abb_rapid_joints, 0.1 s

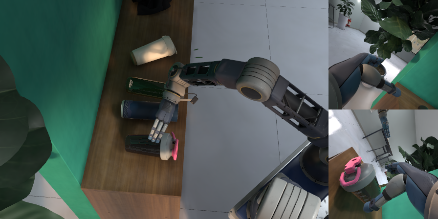R joints -31 52 -15 82 -101 -82 30, 654 233 744, -2 51 -86, -55 71 43, 81, tips 13 -19 99, 18 98 99, 3 99 100, -10 99 97. L joints 96 21 -13 147 102 85 -80, 314 477 860, 99 -10 -14, -10 -100 1, 81, tips 13 10 103, 18 -89 104, 3 -89 105, -11 -90 102. Torso joints 312. Camera 174 586 1845, 42 -33 -85, -64 -77 -2
T_ROB_R: MoveAbsJ [-30.5,51.6,-15.3,81.8,-100.8,-82.2,30.3], vmax, fine, tool0;
T_ROB_R: g_MoveTo 80.6;
T_ROB_R: Set_thumb [12.7,-19.4,98.6];
T_ROB_R: Set_index [17.8,97.7,99.0];
T_ROB_R: Set_middle [3.2,98.8,100.2];
T_ROB_R: Set_ring [-10.2,99.0,96.6];
T_ROB_L: MoveAbsJ [96.2,20.7,-13.2,146.7,102.1,85.1,-80.2], vmax, fine, tool0;
T_ROB_L: g_MoveTo 80.6;
T_ROB_L: Set_thumb [12.6,10.3,103.3];
T_ROB_L: Set_index [17.8,-89.0,104.3];
T_ROB_L: Set_middle [3.3,-89.5,105.3];
T_ROB_L: Set_ring [-10.6,-90.1,102.1];
Set_torso [312.3];

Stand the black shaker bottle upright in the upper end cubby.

T_ROB_R: MoveAbsJ [-31.2,54.3,-14.5,80.7,-99.6,-80.6,29.3], vmax, fine, tool0;
T_ROB_R: Set_thumb [12.6,-19.6,98.5];
T_ROB_R: Set_index [17.7,97.2,99.1];
T_ROB_R: Set_middle [3.2,98.3,100.7];
T_ROB_R: Set_ring [-10.3,98.8,96.7];
